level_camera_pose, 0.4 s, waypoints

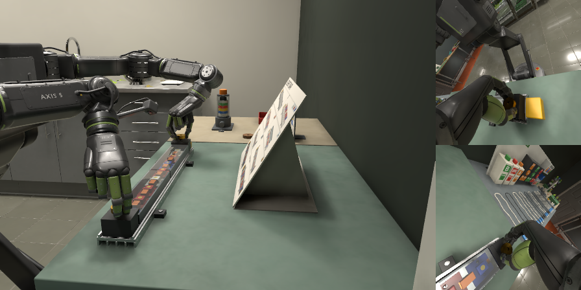R -188 295 613, 0 100 0, 37 0 -93, 21, tips 14 29 124, 24 62 126, 6 66 126, -10 43 56, -22 42 51. L -127 297 1159, -1 100 -1, 93 1 38, 20, tips 17 -29 124, 24 -63 125, 6 -65 125, -10 -43 56, -22 -42 51. Base. Camera 368, 0 28 96, 100 0 0
R453574403500600500537500407021t500500500i500500500m500500500r500500500l500500500 L468574540499600499593501538020t500500500i500500500m500500500r500500500l500500500 B500500500

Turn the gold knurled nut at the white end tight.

R453573403500600499572499431029t499495500i500505500m500505500 L468574539500600501569500572029t500505500i500495500m500495500l501501501
